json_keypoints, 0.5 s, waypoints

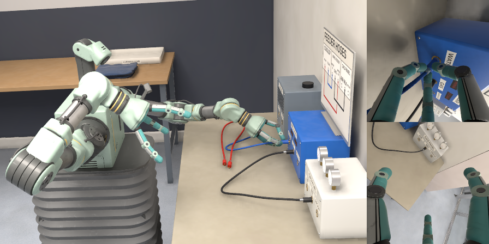R 325 -351 350, 78 7 -62, 27 -93 23, 142, tips 0 -82 147, 71 41 147, -71 41 147. L 705 218 62, 81 -27 -52, 58 48 66, 10, tips 0 17 145, 10 -5 146, -9 -5 146. Base. Camera 454 -1623 880, -7 93 -36, 100 5 -6
{"right": {"points": [231.4, -360.1, 424.8, 302.8, -275.6, 331.4, 346.8, -427.2, 368.4], "thumb": [0.0, -81.8, 146.7], "index": [70.7, 40.8, 146.7], "middle": [-70.7, 40.8, 146.7]}, "left": {"points": [607.7, 250.7, 123.8, 713.8, 225.2, 71.5, 696.4, 210.9, 51.8], "thumb": [0.0, 17.3, 145.5], "index": [10.3, -5.1, 146.0], "middle": [-8.7, -5.0, 145.6]}, "base": [0.0, 0.0, 0.000]}

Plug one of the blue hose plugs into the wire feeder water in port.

{"right": {"points": [231.1, -360.1, 424.9, 302.4, -275.6, 331.4, 346.4, -427.2, 368.5], "middle": [-70.7, 40.8, 146.8]}, "left": {"points": [616.6, 251.0, 124.1, 719.7, 223.2, 68.4, 708.0, 213.7, 55.3], "thumb": [0.0, 3.0, 138.4], "index": [-10.0, 5.9, 132.9], "middle": [9.3, 5.1, 133.5]}, "base": [0.1, -0.2, 0.000]}
